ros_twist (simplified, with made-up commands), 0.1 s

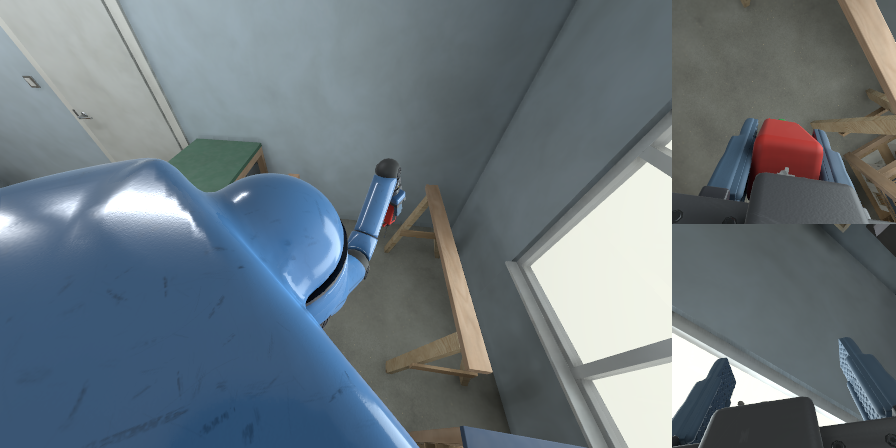R 172 -757 1671, -9 -100 -1, -72 7 -69, 94. L 580 550 1163, 35 8 -93, 24 -97 0, 46. Base. Head 62 46. Camera 72 74 1762, 33 61 -72, 88 -47 0

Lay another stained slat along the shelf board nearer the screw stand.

right_twist: {linear: {x: 0.000, y: 0.000, z: 0.000}, angular: {x: 0.00, y: 0.00, z: 0.00}}
right_gripper: {position: 0.094}
left_twist: {linear: {x: 0.000, y: 0.000, z: 0.000}, angular: {x: 0.00, y: 0.00, z: 0.00}}
left_gripper: {position: 0.036}
cmd_vel: {linear: {x: 0.043, y: 0.118}, angular: {z: 0.49}}
head: {pan: 0.00, tilt: 0.00}
